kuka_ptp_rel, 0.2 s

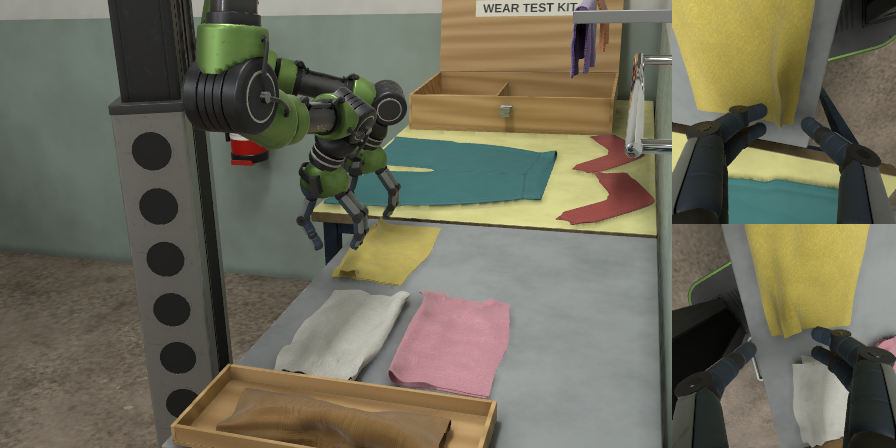R joints -61 -20 100 31 -84 78, 167 2 871, 15 -5 -99, 91 -37 16, 59, tips 0 -39 145, 12 37 146, -12 37 146. L joints 5 -23 96 -13 -101 -24, 251 252 839, 15 -5 -99, -93 34 -16, 36, tips 0 27 146, 12 -26 146, -12 -26 147. Torso joints 824. Base. Camera 168 -1402 1405, 0 94 -34, 100 -2 -5

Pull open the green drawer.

R: PTP_REL {A1 7.50, A2 -3.00, A3 2.80, A4 0.95, A5 0.92, A6 -0.52}
R: GRIP(59.4)
L: PTP_REL {A1 0.12, A2 -0.64, A3 1.65, A4 -0.05, A5 -0.66, A6 -0.29}
L: GRIP(36.6)
